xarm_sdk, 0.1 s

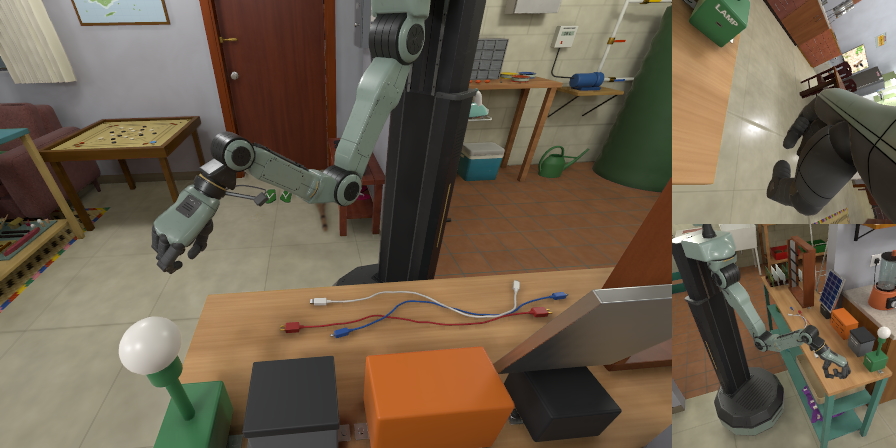R 731 -24 125, 22 -33 -92, 91 41 7, 9, tips 22 36 129, 24 76 130, 8 53 89, -13 48 79. Base. Camera 837 583 557, -57 -62 -55, -73 68 -1
arm.set_servo_cartesian([730.6, -24.1, 124.9, 175.4, 23.0, 112.6])
arm.set_gripper_position(70)
arm.move_thumb(22.4, 35.9, 128.7)
arm.move_index(23.7, 76.3, 130.4)
arm.move_middle(7.9, 52.6, 89.3)
arm.move_ring(-13.1, 48.2, 79.3)
base.move(0.0, 0.0, 0.0)

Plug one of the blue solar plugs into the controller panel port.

arm.set_servo_cartesian([721.1, 24.5, 110.3, 174.2, 26.6, 116.1])
arm.set_gripper_position(73)
arm.move_thumb(22.4, 35.9, 129.0)
arm.move_index(23.4, 77.6, 130.6)
arm.move_middle(7.9, 52.7, 89.2)
arm.move_ring(-13.6, 48.2, 80.0)
